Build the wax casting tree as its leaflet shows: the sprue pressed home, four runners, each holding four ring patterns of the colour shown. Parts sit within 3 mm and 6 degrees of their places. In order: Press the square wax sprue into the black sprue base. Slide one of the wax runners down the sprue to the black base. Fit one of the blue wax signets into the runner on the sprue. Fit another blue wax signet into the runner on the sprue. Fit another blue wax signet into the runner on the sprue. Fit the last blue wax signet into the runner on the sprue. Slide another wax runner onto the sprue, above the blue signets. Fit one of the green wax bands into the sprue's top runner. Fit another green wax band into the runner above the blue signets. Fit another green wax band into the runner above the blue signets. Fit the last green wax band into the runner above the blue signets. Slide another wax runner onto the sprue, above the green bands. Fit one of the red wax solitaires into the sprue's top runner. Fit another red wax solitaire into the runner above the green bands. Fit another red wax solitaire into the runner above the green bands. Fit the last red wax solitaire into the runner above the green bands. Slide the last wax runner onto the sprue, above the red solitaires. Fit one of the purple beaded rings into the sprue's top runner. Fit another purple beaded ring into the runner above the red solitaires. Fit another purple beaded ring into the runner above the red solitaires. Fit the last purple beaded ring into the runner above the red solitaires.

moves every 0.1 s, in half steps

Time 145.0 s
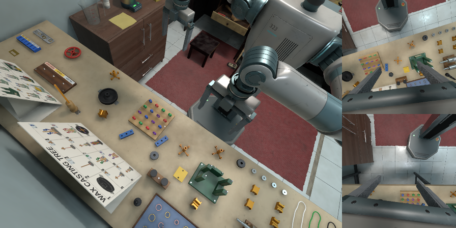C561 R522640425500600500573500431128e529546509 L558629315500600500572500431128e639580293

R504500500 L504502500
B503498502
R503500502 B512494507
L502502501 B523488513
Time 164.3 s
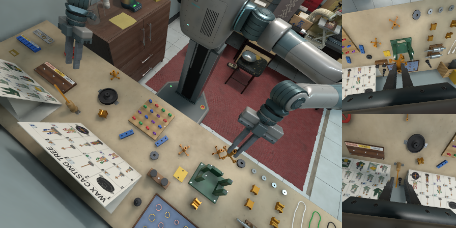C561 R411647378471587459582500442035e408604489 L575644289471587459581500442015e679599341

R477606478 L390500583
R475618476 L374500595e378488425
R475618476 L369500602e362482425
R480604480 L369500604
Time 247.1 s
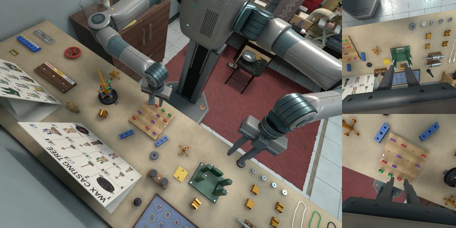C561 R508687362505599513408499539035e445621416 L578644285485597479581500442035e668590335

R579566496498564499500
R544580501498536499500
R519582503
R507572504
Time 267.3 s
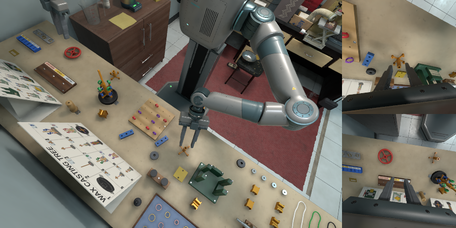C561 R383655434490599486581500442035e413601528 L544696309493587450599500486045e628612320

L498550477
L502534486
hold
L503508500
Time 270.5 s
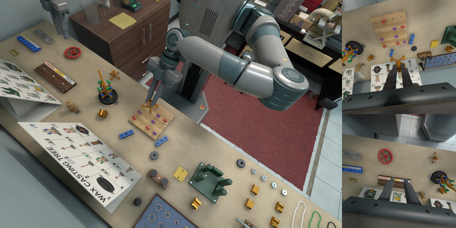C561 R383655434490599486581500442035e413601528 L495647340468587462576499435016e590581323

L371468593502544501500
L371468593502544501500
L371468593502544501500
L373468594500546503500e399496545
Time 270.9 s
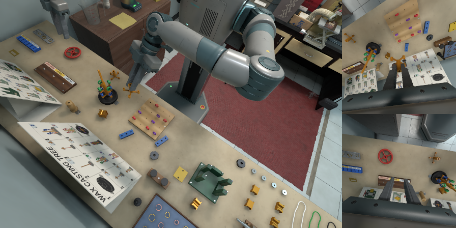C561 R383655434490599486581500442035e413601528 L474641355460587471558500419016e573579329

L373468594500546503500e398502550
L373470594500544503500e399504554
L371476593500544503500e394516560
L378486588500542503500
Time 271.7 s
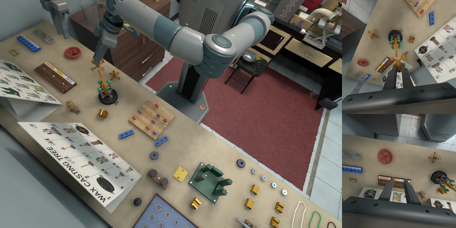C561 R383655434490599486581500442035e413601528 L437638380452587490519500402016e545580345

L492526509
hold
L503506503
hold
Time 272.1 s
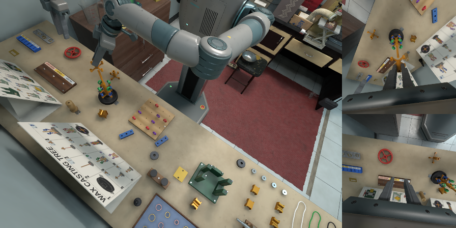C561 R383655434490599486581500442035e413601528 L436641381451587491517500402016e544582346

hold
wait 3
L506500500
hold
hold
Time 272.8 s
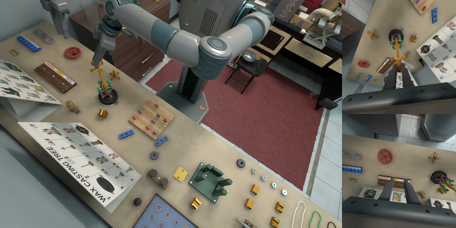C561 R383655434490599486581500442035e413601528 L436641381451587491518500402016e544582346

hold
L506506502500500503500
L507512501
L507516501
L507516501
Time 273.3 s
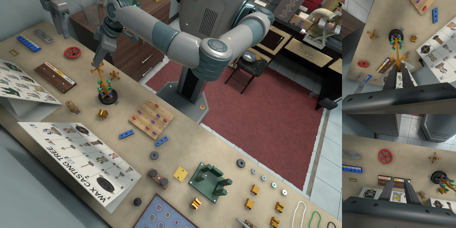C561 R383655434490599486581500442035e413601528 L436643381450586491518500402016e545583345

L506516502
L505516504
L503518503
L503520503
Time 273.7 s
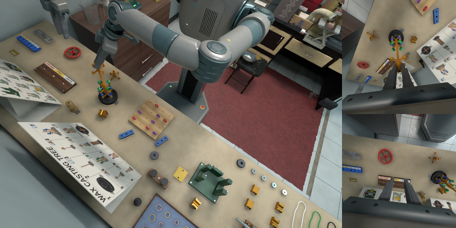C561 R383655434490599486581500442035e413601528 L436645381450586491518500402016e545585345

hold
hold
hold
hold
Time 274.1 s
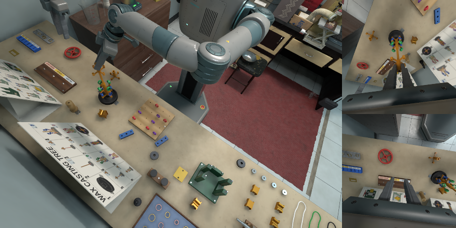C561 R383655434490599486581500442035e413601528 L436647381450586491517500402016e544586344

L504526501
L504550501
L504578501
L504590501
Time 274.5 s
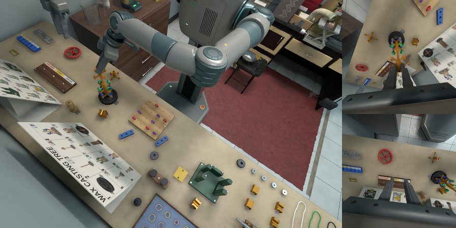C561 R383655434490599486581500442035e413601528 L436655381450586491518500402016e544590344

L504592501
L504584501
L504566501
L504546501
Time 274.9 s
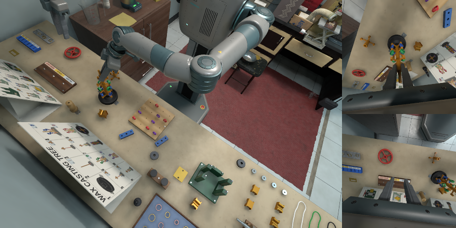C561 R383655434490599486581500442035e413601528 L436668381450586491517500402016e543598344

L504526501
hold
hold
hold
L504502501500500500519
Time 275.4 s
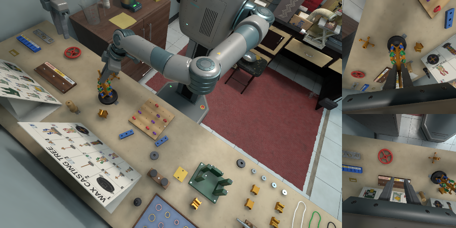C561 R383655434490599486581500442035e413601528 L436670381450586491518500402016e543600344

hold
hold
hold
R507500498 L507496504
R527506486 L526486506
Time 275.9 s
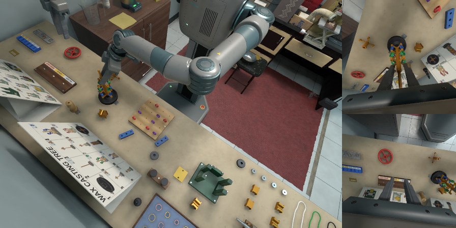C561 R383655434490599486581500442035e413601528 L436670381450586491518500402035e543600344

R556516468 L550474509
R591526449501500498500 L573464510
R617532434503500497500e479508417 L590458503501498498500
R633536424504500495500e475508403 L603462477501492496500
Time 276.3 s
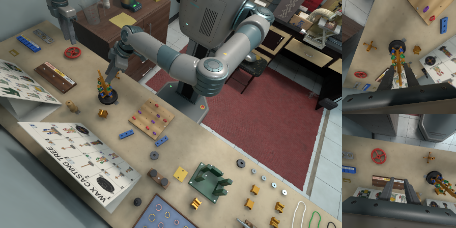C561 R394659427490599487581500442035e411601523 L445665382450586491518500402035e549596340

R638540421e477510391 L614470450502486494500
R641542420503500497500e482514379 L625480427501482493500
R642542419503500497500e485518369 L631482414502480491500
R642540419504500495500e489516362 L636482408502478491500
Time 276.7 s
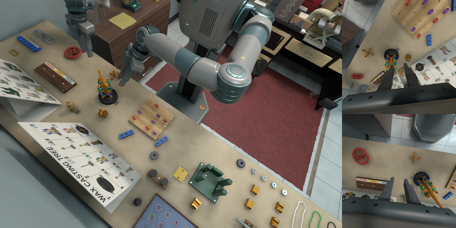C561 R416665414491599489581500441035e408602508 L464660372453587487526500403035e564592331

R642540419504498495500e496524353 L637482404502478491500
R641540420504498495500e504526346 L637482404502478491500
R640540419e513528343 L635482402503476490500
R636542414503500497500e521528339 L635484402505476491500
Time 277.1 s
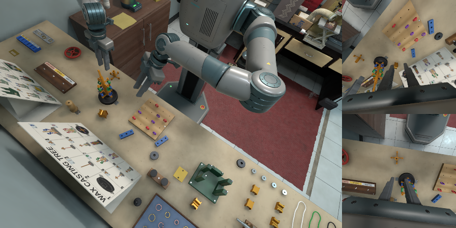C561 R438671401493599491581500442035e408605486 L485657357458589483537500407035e584588323

R630542406503500497500 L635482402505476491500
R619540391504500495500 L634482401504478493500
R609540380504500495500 L634482401504478493500
R596538372 L632484403504478493500
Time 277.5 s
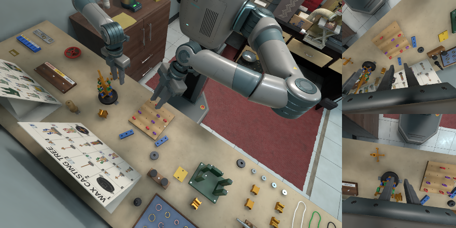C561 R457678384495600494581500442035e414609461 L505654341464591481549501413035e608587320

R585538365503500497500 L633482403504478493500e627500505
R578536362503500497500 L633482405504478493500
R572538362503500497500 L633482405504476493500
R565542374 L631482404504476493500
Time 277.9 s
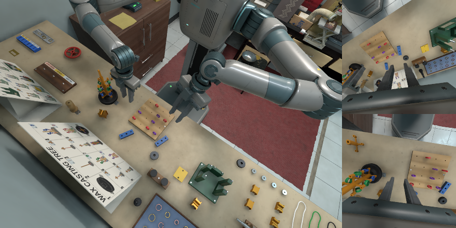C561 R470684362497600497581500442035e425613437 L526651325470593479559501419035e631587321

R555550392501500498500 L631482404504476493500
R537564426 L631482404505478491500e599510526
R519576459 L630482406505478494500e586508528
R506580484 L630482406505478494500
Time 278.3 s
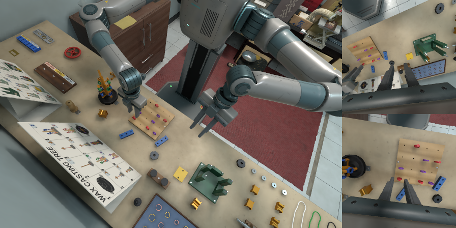C561 R477693348498600498581501442035e436618424 L547649308476595478569501427035e650588326

R500576497 L629482407505478494500
R499554502 L627482406505478494500
L625482409505478494500
L607484423504480495500
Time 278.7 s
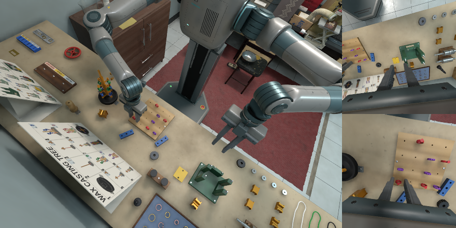C561 R477703347498600498581500442035e438624424 L568646293481596479577501436035e664590332

L585488441502484494500
L551492465
L526496482
hold
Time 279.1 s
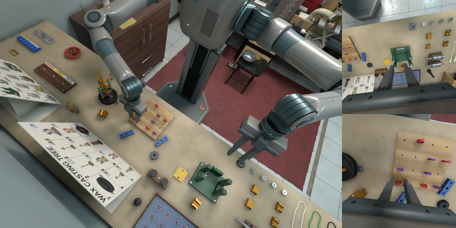C561 R477703347498600497581500442035e438624424 L578644285484597479581500441035e668591335

hold
hold
hold
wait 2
L498498506
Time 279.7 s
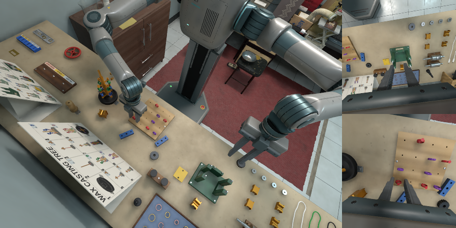C561 R477703347498600497581500442035e438624424 L579644285485597479581500442035e668591335

R499500504 L494498508e475490486
R498500506
hold
hold
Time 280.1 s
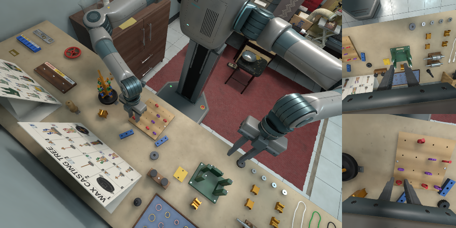C561 R477703347498600497581500442035e437624424 L578644285485597479581500442035e668590335

hold
hold
R500502503500500500465
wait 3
R500490503
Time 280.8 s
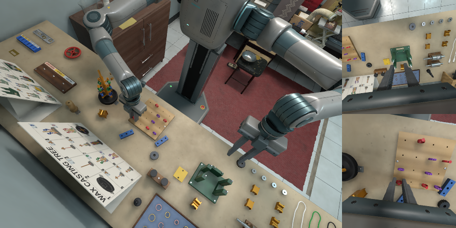C561 R477703347498600497581500442021e437624424 L578644285485597479581500442035e668590335

R500466503
R499436507
R496410515
R490400533
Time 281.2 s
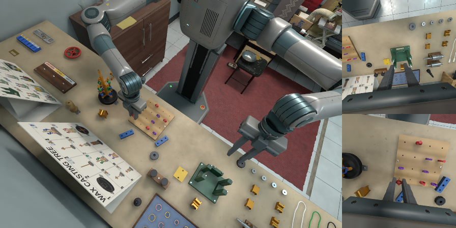C561 R477695347498600497581500442021e436620425 L578644285485597479581500442035e668590335

R477400562
R465406591
R454410610
R449412622
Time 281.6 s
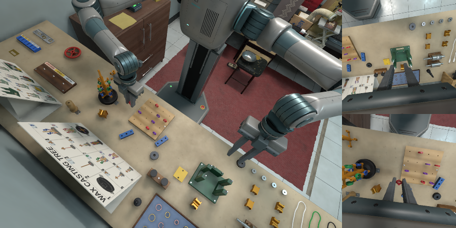C561 R472679358498600496581500442021e427611434 L578644285485597479581500442035e668590335

R442416627
R434424625
R416442620
R401460607
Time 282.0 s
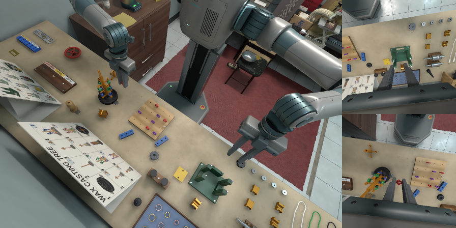C561 R462667377498600496581500442021e417604452 L578644285485597479581500442035e668590335

R391482591
R397498565e473498585
R417514532
R441520508
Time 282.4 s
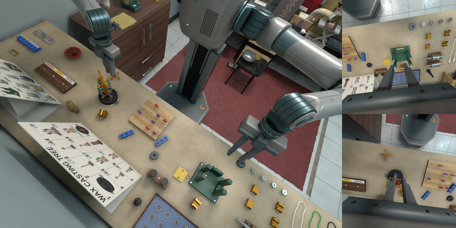C561 R446665389498600497581500442021e411603469 L578644285485597479581500442035e668590335

R466516497
hold
R496504499
hold
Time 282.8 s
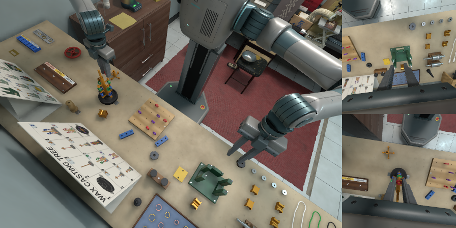C561 R441667388498600498581500442021e411604471 L578644285485597479581500442035e668590335

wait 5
R503502503
hold
hold
hold
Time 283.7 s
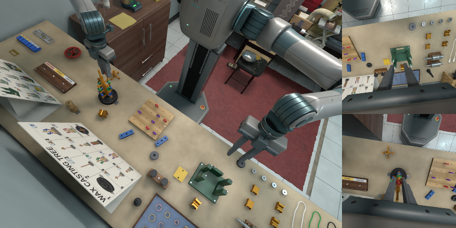C561 R441667388498600497581500442021e411604470 L578644285485597479581500442035e668590335

R502506501
R500510500
R500510500
R499510502
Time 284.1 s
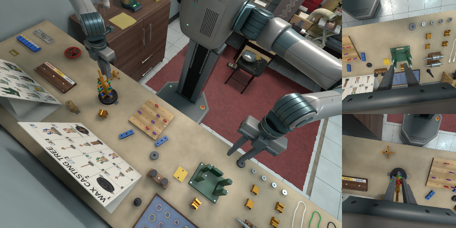C561 R441668388498600498581500442021e411604470 L578644285485597479581500442035e668590335

R500508503
hold
R502506504
hold
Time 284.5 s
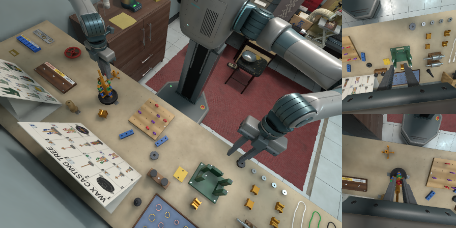C561 R441669388498600497581500442021e411605470 L578644285485597479581500442035e668590335

R500506503
R500508503
R500510503
R502510504
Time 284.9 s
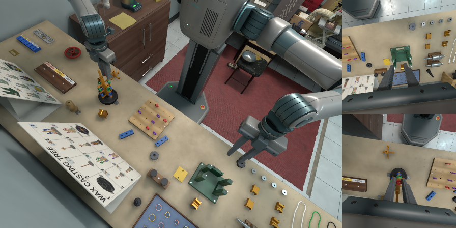C561 R441671388498600497581500442021e411605470 L578644285485597479581500442035e668590335

R502508504
hold
hold
hold
R500502503500500500514
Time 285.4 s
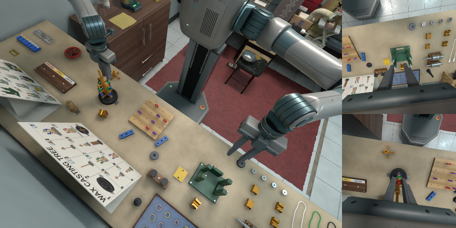C561 R441671388498600497581500442021e411606470 L578644285485597479581500442035e668590335

hold
hold
hold
R503498505
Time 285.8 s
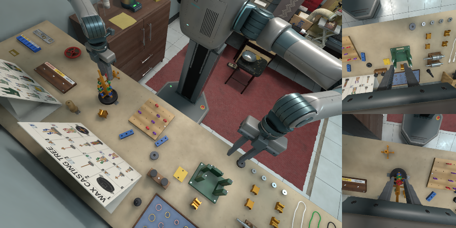C561 R441671388498600498581500442035e411606470 L578644285485597479581500442035e668590335

R513488519
R525476532
R537468537
R548468527
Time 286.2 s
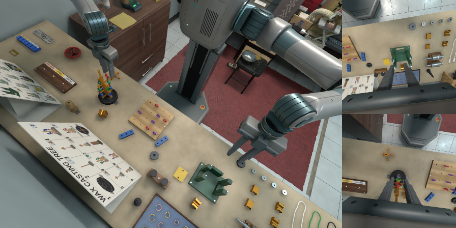C561 R444668391498600497581500442035e410604472 L578644285485597479581500442035e668590335

R566474496
R584482463
R599494429500500500500
R606506409
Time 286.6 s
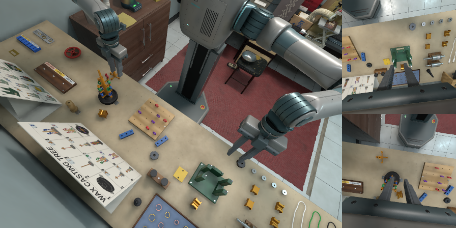C561 R456665387498600497581500442035e413603463 L578644285485597479581500442035e668590335

R604524396
R598540391e571524358
R590552388
R586558384
